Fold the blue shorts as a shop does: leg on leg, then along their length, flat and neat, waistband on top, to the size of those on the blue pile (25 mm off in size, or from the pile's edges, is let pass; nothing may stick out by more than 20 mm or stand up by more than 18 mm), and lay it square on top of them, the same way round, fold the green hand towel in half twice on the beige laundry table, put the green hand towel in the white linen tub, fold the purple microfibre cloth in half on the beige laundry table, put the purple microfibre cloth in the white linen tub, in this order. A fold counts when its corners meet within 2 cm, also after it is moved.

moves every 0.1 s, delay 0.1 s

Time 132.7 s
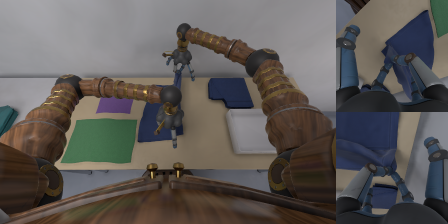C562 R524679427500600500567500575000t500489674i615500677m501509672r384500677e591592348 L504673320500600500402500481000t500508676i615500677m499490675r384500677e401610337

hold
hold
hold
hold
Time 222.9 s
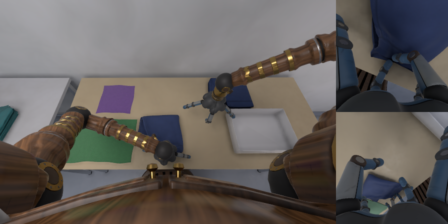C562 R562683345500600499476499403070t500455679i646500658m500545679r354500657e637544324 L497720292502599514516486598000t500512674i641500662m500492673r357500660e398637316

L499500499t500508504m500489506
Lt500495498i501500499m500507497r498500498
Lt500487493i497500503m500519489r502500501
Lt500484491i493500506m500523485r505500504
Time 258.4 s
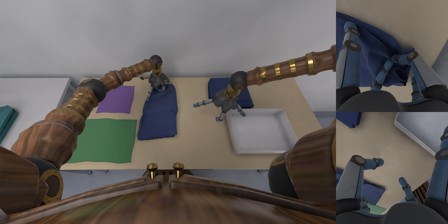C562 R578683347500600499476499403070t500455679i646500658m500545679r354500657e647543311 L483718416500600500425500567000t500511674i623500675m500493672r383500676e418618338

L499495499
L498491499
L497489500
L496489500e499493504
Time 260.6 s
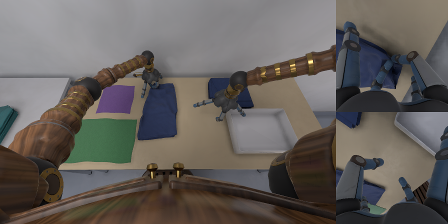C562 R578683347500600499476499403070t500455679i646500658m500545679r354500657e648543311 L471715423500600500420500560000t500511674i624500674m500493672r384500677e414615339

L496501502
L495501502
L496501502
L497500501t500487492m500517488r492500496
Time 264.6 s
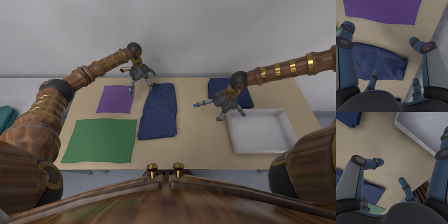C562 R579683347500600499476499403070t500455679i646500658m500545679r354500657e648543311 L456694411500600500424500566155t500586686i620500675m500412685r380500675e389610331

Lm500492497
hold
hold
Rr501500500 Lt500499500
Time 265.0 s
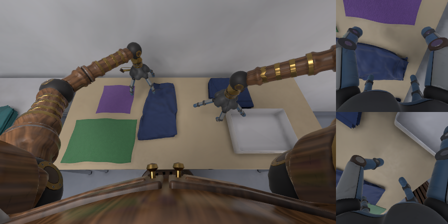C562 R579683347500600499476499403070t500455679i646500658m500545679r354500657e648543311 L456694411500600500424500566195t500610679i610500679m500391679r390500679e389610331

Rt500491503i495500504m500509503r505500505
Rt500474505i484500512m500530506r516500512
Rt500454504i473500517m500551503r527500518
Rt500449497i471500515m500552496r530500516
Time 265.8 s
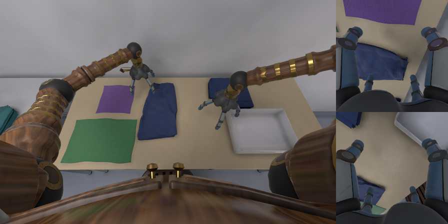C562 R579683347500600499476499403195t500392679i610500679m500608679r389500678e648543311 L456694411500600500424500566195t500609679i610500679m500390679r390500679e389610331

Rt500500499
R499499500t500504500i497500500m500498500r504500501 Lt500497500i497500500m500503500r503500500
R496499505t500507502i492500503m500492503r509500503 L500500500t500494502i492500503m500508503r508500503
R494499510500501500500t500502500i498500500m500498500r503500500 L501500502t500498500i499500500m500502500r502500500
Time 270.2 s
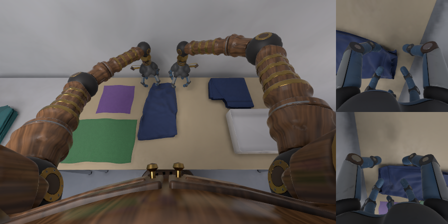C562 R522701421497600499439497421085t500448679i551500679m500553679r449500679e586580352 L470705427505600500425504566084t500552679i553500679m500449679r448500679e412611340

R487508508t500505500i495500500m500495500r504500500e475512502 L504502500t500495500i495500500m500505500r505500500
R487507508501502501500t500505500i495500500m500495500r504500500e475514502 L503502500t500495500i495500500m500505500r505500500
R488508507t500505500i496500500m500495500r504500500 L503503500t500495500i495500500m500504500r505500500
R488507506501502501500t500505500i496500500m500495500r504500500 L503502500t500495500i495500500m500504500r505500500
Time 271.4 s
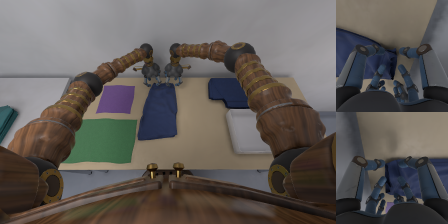C562 R511708428495600499434496425061t500459678i540500678m500540678r460500678e569589353 L473708428505600500425504566063t500541679i541500679m500459678r459500678e417611341

R501498499
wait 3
R500503498 L500503498
R500509498 L500509498
R500513498 L501513498
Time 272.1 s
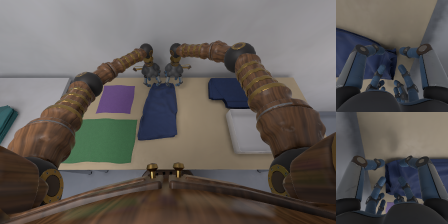C562 R512709428495600499434496425063t500458679i542500679m500542679r459500679e569590353 L473709428505600500425504565064t500542679i541500679m500458679r458500679e417612341

R500515498 L502515498
R500515498 L501516498
R500515497 L501515498
R500513498 L501512498501500500500e513501502
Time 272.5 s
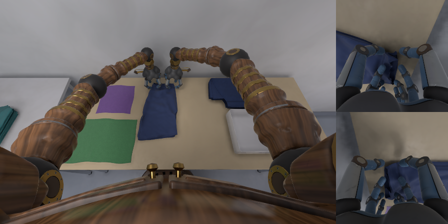C562 R511716428495600499434496425063t500458679i542500679m500542679r459500679e566595351 L473716428506600499425505565064t500542679i541500679m500458679r458500679e421614340

R500510498 L501510498
R501504498
R501502498 L500501498
hold
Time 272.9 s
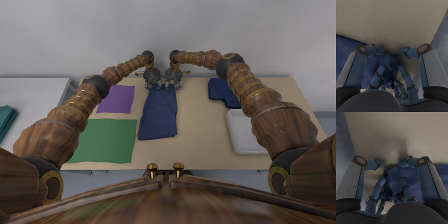C562 R511720428495600499434496425063t500459678i542500679m500541678r459500679e564598351 L474720428506600500425504566064t500542679i541500679m500459679r458500679e423615341

Rt500501501i498500500m500499501r503500500 Lt500497500i498500500m500502500r502500500
Rt500504499i493500498m500494498r508500497 Lt500497499i495500499m500504499r504500499
Rt500514495i479500492m500479492r522500491 Lt500490496i485500495m500514495r515500495
Rt500522490i468500485m500468485r532500484 Lt500483493i475500489m500524490r524500489
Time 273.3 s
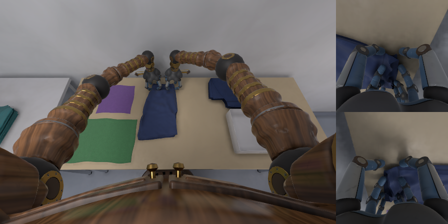C562 R512720429495600499434496425060t500460678i540500678m500540678r462500678e563599351 L474720429506600500425504566060t500540679i540500679m500460678r460500679e424615341

Rt500516493i477500489m500476489r523500489 Lt500485494i478500490m500523490r522500490
Rt500488506i517500508m501516508r480500509 Lt500508504i512500505m501491504r488500505
Ri530500514m501528513r468500514 Li523500510m502481509r478500510
Ri527500511m501529511r471500511 Lt500512505i525500509m502478509r479500509
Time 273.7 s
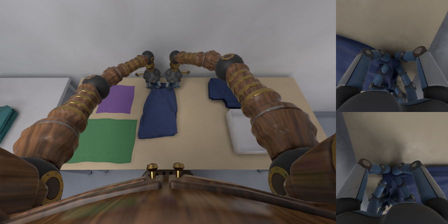C562 R511721428495600499434496425025t500476673i518500670m499521671r482500671e563599350 L474720428506600500425504566031t500527674i522500672m499476673r478500672e424615340

Rt500495502i506500502m501518506r492500503 Lt500503501i505500502m501491504r495500502
Ri499500499m501506502r504500498 L500501498t500495498i490500497m500505498r510500496
Rt500506498i490500497m500491497r514500495 Lt500488496i479500492m500517493r520500492
Rt500511496i483500494m500482494r519500493 Lt500484493i473500488m500525489r526500488
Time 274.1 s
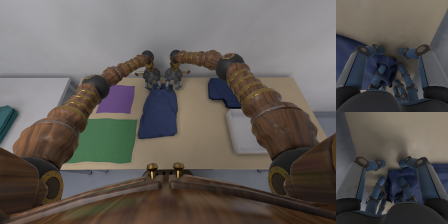C562 R512720429495600499434496425058t500462679i539500679m500541680r458500680e563599351 L474720429506600500425504565054t500536678i538500679m500463678r462500679e423615341

Rt500515494i478500491m500475490r523500491 Lt500488495i481500491m500518492r518500492
Rt500495502i506500502m500504502r495500502 Lt500510505i516500507m500485507r486500507
Rt500491504m501513505r488500505 Li525499511m501477510r476500511
R501498498m502517507r486500506 Lt500511505i526499510m501477509r478500509
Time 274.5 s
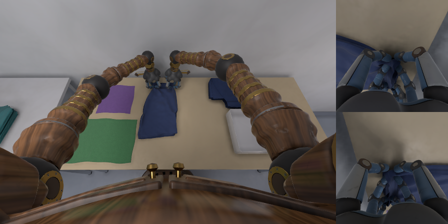C562 R511721428495600499434496425030t500473675i522500673m499524674r477500673e563599350 L474720428506600500425504566027t500525674i519501672m499478673r480500672e423615340

Rt500494502i505500502m502513505 Lt500504501i507500502m501483505r493500502
Rt500495502m501511504r498500501 Lt500501500i501500500m500487504r501500499
Rt500500501i499500501m500503502r503500500 Lt500497500i495500499m500499501r506500498
Rt500502499i496500498m500497499r505500498 Lt500494498i490500496m500509497r510500496
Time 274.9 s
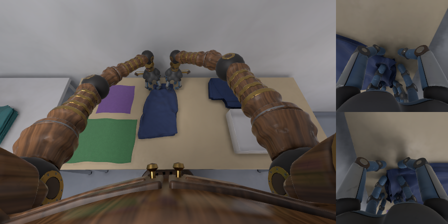C562 R512720429495600499434496425051t500464678i536500679m500536679r464500679e563599351 L473720429506600500425504565056t500536679i539500680m500461680r462500680e423615341

Rt500510496i486500494m500485494r515500493 Lt500487494i479500491m500521491r520500491
Rt500517492i476500488m500475488r524500488 Lt500500501i499500500m500502500r500500501
Rt500516493i478500489m500477489r523500489 Lt500500501i499500500m500501500r500500501
Rt500507497i489500495m500489495r511500495 Lt500506503i508500504m500492504r491500504
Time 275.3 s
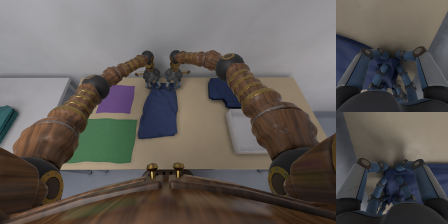C562 R512720428495600499434496425028t500475674i522500673m500522673r479500673e563599350 L474720428506600500425504565034t500527676i525500675m500474675r476500674e423615340

Rt500497503i504500504m500502503r497501503 Lm501494503
Rt500492505i510501507m499508506r491501506 Lm501494504
Rt500494504i508501505m499506504r493501505 Lt500499501i499500501m501497503r501500501
Rt500498502 Lt500498499i496500499m501501500r503500499
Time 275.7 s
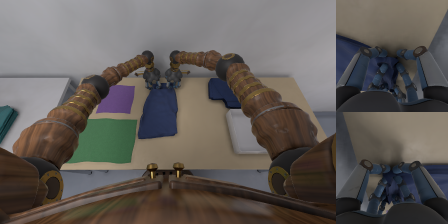C562 R512720428495600499434496425021t500478675i518499673m500519673r482499673e563599350 L474720428506600500425504565044t500532679i532500678m499469678r467500678e423615340

Rt500499501i503500502m500503502r497500502 Lt500490496i485500494m501512495r514500494
Rt500499501i503500502m500504503r497500502 Lt500483492i476500488m501522489r523500489
Rt500500501i501500501m500502502r499500501 Lr520500490
Rt500505498i492500497m501494498r508500497 Lt500505505i509500506m501491505r493500506
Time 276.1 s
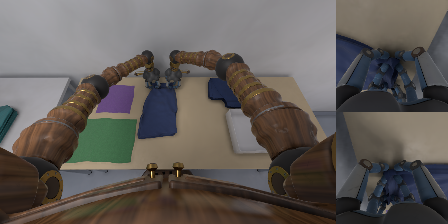C562 R512720428495600499434496425027t500475677i524500676m499522675r477500676e563599350 L474720428506600500425504566023t500522675i519500673m499479674r480500673e423615340

Rt500511495i484500492m501485493r516500492 Lt500504503i503499503m501500501r497499503
Ri487500494m501487494r513500494 Lt500493497i488499494m501514493r511499495
Rt500507497i490500495m501488494r510500494 Lt500484491i477500486m501523487r521500487
Rt500509495i487501492m500482489r516501490 Lm502522488r518500489
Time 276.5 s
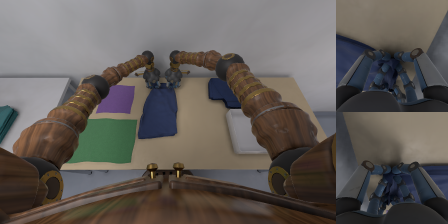C562 R511720428495600499434496425013t500483673i513499672m500517674r486499673e563599350 L474720428506600500425504566019t500519675i516500674m498480674r483500674e423615340

Rt500512493i484501489m500478486r520501487 Lt500489494i482500489m502523486r519500488
Rt500516490i478501485m501472481r526500482 Lt500485490i476500483m502529480r525499482
Rt500516490i478501484m501471480r527500481 Lt500484489i475500482m501530479r526499481
Rt500516490 Lt500483489
Rm501471479r528500480
Rt500516489i479502484 Lr526499481
Rm501470479 Li475500481
Rt500517489
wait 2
Rr529500479
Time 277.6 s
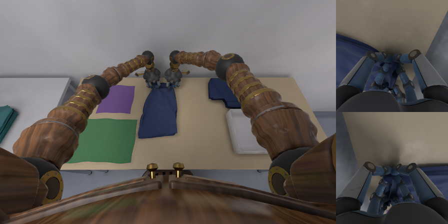C562 R511720428494600499434496425009t500487673i508498671m499515674r487500673e563599350 L474720428506600500425504566011t500514673i511500672m499484674r487501672e423615340

Ri478502484
hold
Rm501469478
Ri478502483
Rt500518488
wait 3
R503492498e497495502 L498492498
R503485498 L497484498
R504478498 L497478497
R504476496 L497475495
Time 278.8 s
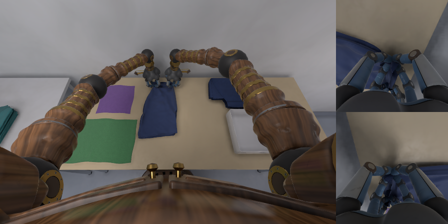C562 R511717427495600499434496425009t500487674i508498671m499515674r487500673e565595351 L474716428506600500425504566010t500514673i511500672m499484674r487501672e421614340

R505474495 L497474493
R505475494 L497475493
R505477495e507485503 L497478493
R505482495r530499478 L496482494
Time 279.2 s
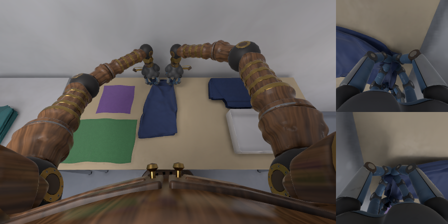C562 R512706425495600499434496425009t500487673i508499671m499515674r487501674e573588353 L474705426506600501425504566010t500514673i511500672m498484674r487501672e413612340

R505489497 L496489496
hold
hold
hold
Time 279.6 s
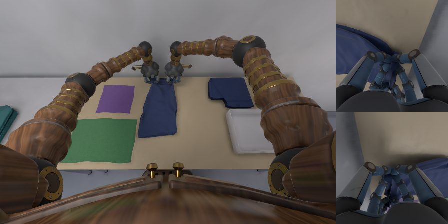C562 R512703425494600499434496425009t500487674i508499671m499515674r487501674e576583354 L473702424506600500425504566010t500514673i510500671m498484674r487500672e410611339

hold
R503504501 L498504501
R502510503 L499511503e515498505
R501516504 L500517504
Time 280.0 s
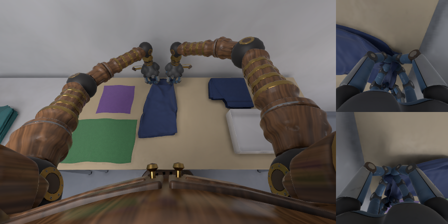C562 R512705425495600499434496425009t500487674i508499671m499515674r487501674e575584354 L474704425506600500425505565010t500514673i510500671m498484674r487501672e411611340

R500518505 L500518505
R500519504 L500520504
R501518503501500500500 L499519504
R501516502 L499516502
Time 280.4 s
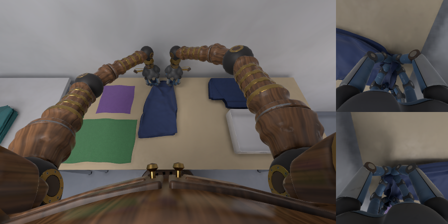C562 R511713427495600498434495425009t500487674i508498671m499515674r487500674e569592352 L474713427506600500425505565010t500514673i510500671m498484674r487501672e417613340

R501513501 L500513501i475500482m502530479
R501507500 L500507500t500490494i484500489m502521486r517499488
L500501499500500501500t500503501i502500501m502503498r500499500
L501497500t500514506i517500507m502488505r485499506
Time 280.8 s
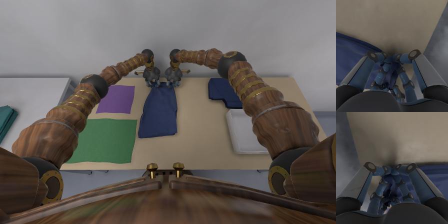C562 R511718428495600499434496425009t500487674i508498671m499515674r487500674e565597351 L474718428506600500425504565011t500514673i511500672m498484674r487501673e422614340

L501497500499500501500t500514506i518500507m502488505r485499506
Rm501469477 L501497499t500514504i521500506m502483505r481499506
L501497499499500501500t500504501i507500502m501493502r493500502
L501497499t500505500i506500500m500494500r494500500
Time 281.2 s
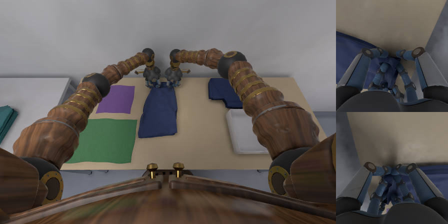C562 R511718428495600499434496425008t500487674i508498671m499515674r487500674e565597351 L474717429504600498424504565042t500531679i531500679m500469679r470500679e424613341

L502497499499501501500t500502500i501500500m500499500r499500500
L501497499t500505500i505500500m500496500r495500500
L501497500500500501500t500502500i502500500m500498500r498500500
Lt500505500i505500500m500495500r494500500
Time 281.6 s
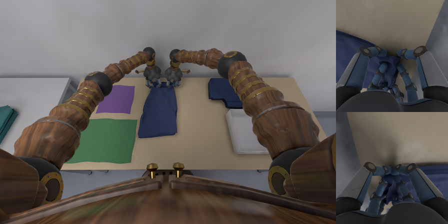C562 R511718428495600499434496425008t500487674i508498671m499515674r487500674e565597351 L474716429503600497425504566049t500535679i535500679m500466679r466500679e427612342

L501497499499500501500t500502500i502500500m500498500r498500500
L500497499t500506500i506500500m500494500r494500500
L501497499499500501500t500502500i502500500m500498500r498500500
L500497499t500505500i506500500m500494500r494500500
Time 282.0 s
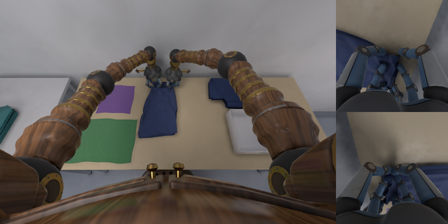C562 R511718428495600499434496425008t500487674i508498671m499515674r487500674e565597351 L475716430502600496425504566059t500540679i539500679m500461679r461500679e429611343

L501497499499500501500t500504500
hold
hold
hold
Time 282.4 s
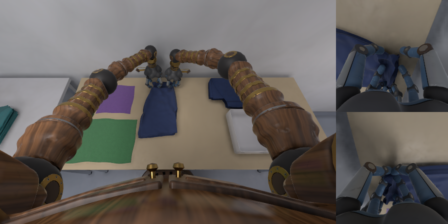C562 R511718428495600499434496425008t500487674i508498671m499515674r487500674e565597351 L475715430501600495425504566068t500544679i544500679m500456679r456500679e433610344

hold
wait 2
L500498497
hold
L500498497
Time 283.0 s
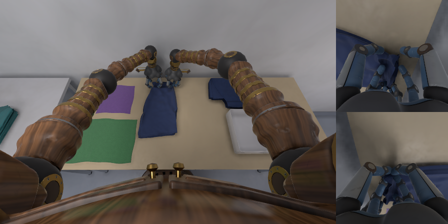C562 R511718428495600499434496425008t500487674i508498671m499515674r487500674e565597351 L475715430501600495425504566068t500544679i544500679m500456679r456500679e432610343

hold
hold
L500501498
L500505499
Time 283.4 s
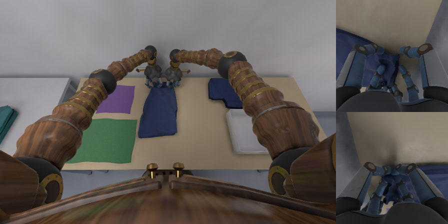C562 R511718428495600499434496425008t500487674i508498671m499515674r487500674e565597351 L475715430501600495425504566068t500544679i544500679m500456679r456500679e432610343

L501507499
L501507498
L500506498
L500505499t500497500i497500500m500503500r503500500
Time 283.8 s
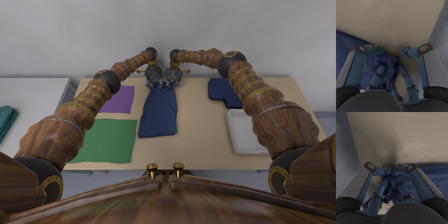C562 R511718428495600499434496425008t500487674i508498671m499515674r487500674e565597351 L475719430501600494425504566068t500544679i544500679m500456679r456500679e436611343

L500502498t500495498i493500498m500507498r506500498
L500501496t500487495i481500493m499519493r518500493
R500499499 Lt500477490i467500484m499533484r532500485
Lt500475487i464500479m499538479r536500480
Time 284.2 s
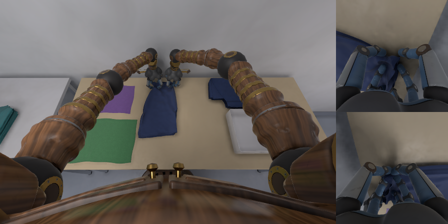C562 R511718428495600499434496425008t500487674i508498671m499515674r487500674e564597351 L476720431501600494425504566046t500533675i531500675m500468675r469500675e439611343

Lt500487495i481500491m500520490r519500491
L498498496t500500503i499499503m501503502r502499502
Lt500506506i503497505m501499504r498498504
Lt500506505i506497505m501497504r495498504
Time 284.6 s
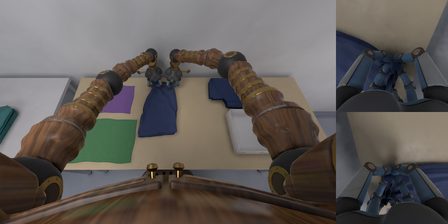C562 R511718428495600499434496425008t500487674i508498671m499515674r487500674e564597351 L475721430501600495425504566015t500518671i514502669m499484670r484501669e438611343

Lt500505504i506498505m501496504r494499504
L500498496t500504503i506499504m500496503r495500504
Lt500505503i508500504m500492504r493500504
L499499496t500505503i506500504m500492505r493500504
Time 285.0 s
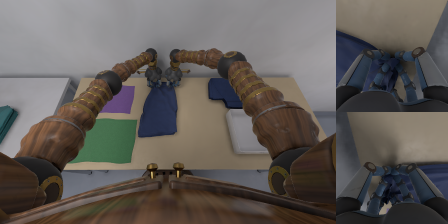C562 R511718428495600499434496425008t500487674i508498671m499515674r487500674e565597351 L475720430501600495425504566025t500525676i521500675m499480674r478500674e438612343

Lt500499500i499500500m501499501r500500501
L500500496t500494498i491500496m501506498r508500497
Lt500495498i492500497m501505499r508500497
L500499496t500491496i487500494m501511495r513500493
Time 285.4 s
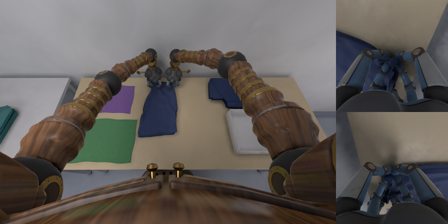C562 R511718428495600499434496425008t500487674i508498671m499515674r487500674e565597351 L475721430501600495425504566023t500524676i520500675m499481674r478500675e437612343

L499499496t500488494i483500491m501517491r517499490
Lt500482489i475500483m500526483r525499483
L499499496t500485491i475499483m501526482r525499483
Lt500486492i476498483m500527482r526499483
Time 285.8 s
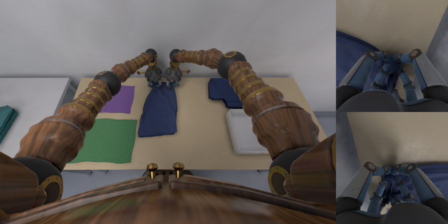C562 R511718428495600499434496425008t500487674i508498671m499515674r487500674e564597351 L475721430501600495425504566009t500514671i511503671m500486672r485501672e436612343

Lt500486491m500527481r526499482
L498499497i477496484m500528481
Lm500528480r527499481
Lt500485491
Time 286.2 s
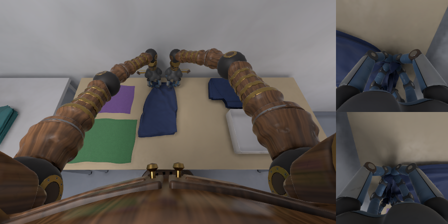C562 R511718428495600499434496425008t500487674i508498671m499515674r487500674e564597351 L475721429501600495425504566008t500514672i510504671m500486673r485501672e435612343

Li477496483
Lt500485490
Lt500485490i476497482m500529479r528499480
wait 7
R501492497 L499494496501500499500
R501486496e502491503 L498486495503500498500
R501482495 L498475494504500497500e467497498
R501479494 L498468493504500496500e466494498
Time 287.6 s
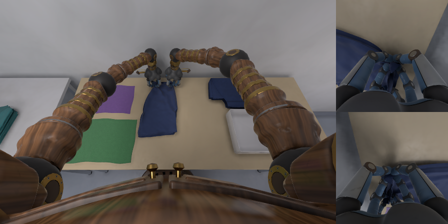C562 R511716428495600499434496425008t500487674i508498671m499515674r487500674e566594351 L475718429502600497425504566008t500514673i510503671m500486673r485501673e428613342

R501477494 L499469493e476493499
R501478494 L499475493
R502482494 L500479494
R502485495 L501484495
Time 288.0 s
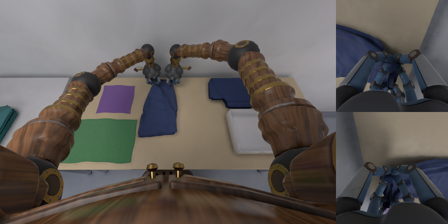C562 R512707426495600500434496425009t500487674i508498671m499515674r487500674e573586353 L475706426506600501425504566008t500514673i510503671m500486673r485501673e415611341

R502491497 L500490497
hold
hold
hold
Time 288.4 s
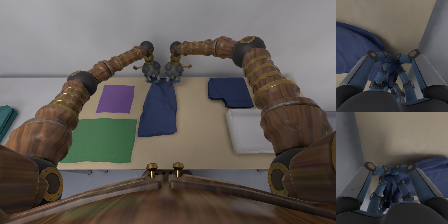C562 R512703425495600499434496425009t500487674i508498671m499515674r487500674e575584353 L475702425506600500425504566008t500514673i510503671m500486673r485501673e412610341

hold
L499498499
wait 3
R501491496 L499490496
R501483494 L500482493
R501479492501500500500e506486502 L500478492501500500500
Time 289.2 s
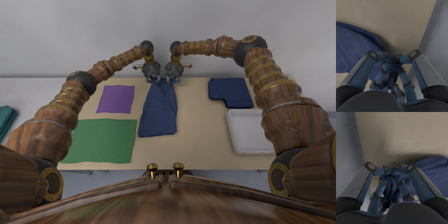C562 R512701424495600499434496425009t500487674i508498671m499515674r487500674e576583353 L475700424506600500425504566008t500514673i510503671m500486673r485501673e411609340

R502479491501500499500 L500478491
R502479490501500499500 L500477489501500501500
R501478489501500500500 L500476489502500501500
R502478488502500500500 L500476487e489492499
